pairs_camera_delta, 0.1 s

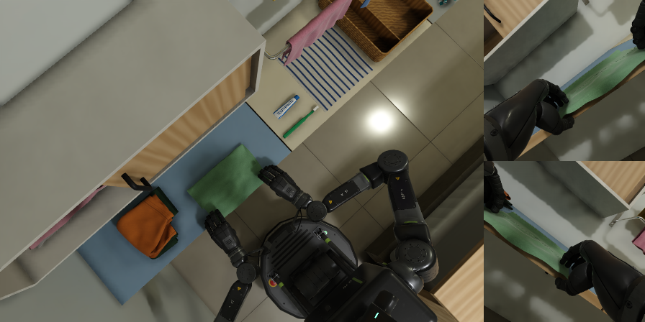R 85 66 1178, -51 -32 80, -58 -55 -60, 30, tips 14 24 124, 21 69 125, 4 70 125, -13 70 121, -28 72 109. L -84 205 1161, -38 -44 81, 42 70 58, 31, tips 15 -23 124, 21 -70 125, 4 -70 125, -13 -70 121, -28 -72 109. Base. Camera 1179, 0 -12 -99

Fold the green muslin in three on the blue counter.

R: position x=+0 y=+1 z=+4 rotation rx=+0.9 ry=-1.3 rz=+0.2 grip=+3 thumb thumb_x=+1 thumb_y=-2 thumb_z=+0 index index_x=+0 index_y=+0 index_z=+0 middle middle_x=+0 middle_y=+0 middle_z=+0 ring ring_x=+0 ring_y=+0 ring_z=+0 little little_x=+0 little_y=+2 little_z=+0 | L: position x=+1 y=+2 z=+5 rotation rx=+1.5 ry=-1.0 rz=+0.1 grip=+1 thumb thumb_x=+0 thumb_y=+0 thumb_z=+0 index index_x=+0 index_y=-1 index_z=+0 middle middle_x=+0 middle_y=-1 middle_z=+0 ring ring_x=+0 ring_y=-1 ring_z=+0 little little_x=+0 little_y=-1 little_z=+0 | base forward=+0 left=+0 turn_left=+0.0
